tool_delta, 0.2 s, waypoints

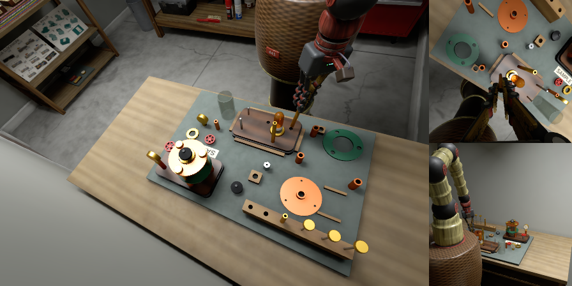R 166 498 395, -14 99 -3, -96 -14 -22, 9. Base. Camera 668, -16 85 50, 98 19 0

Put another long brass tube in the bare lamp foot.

R501500500500500500492 B500500500
